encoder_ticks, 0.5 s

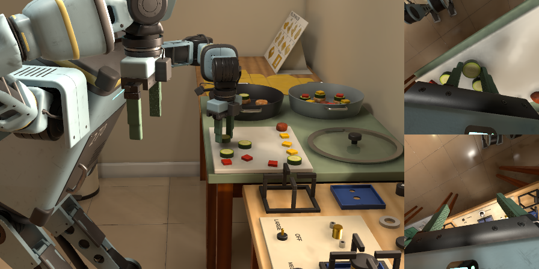R joints 28 118 33 116 -49 102 -140, 339 -366 311, 0 0 -100, 0 100 0, 110. L joints 111 61 -83 131 88 -92 39, 388 251 44, 0 0 -100, 51 86 0, 40. Torso joints 381. Base. Camera 606 -1213 629, -18 91 -36, 98 19 0
2369,3396,2425,3371,1485,3210,450,110,3316,2745,1098,3541,3044,998,2495,40,381,0,0,2048

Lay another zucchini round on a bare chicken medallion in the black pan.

2369,3395,2425,3371,1485,3210,450,110,3359,2889,1173,3529,3137,934,2344,39,381,0,0,2048
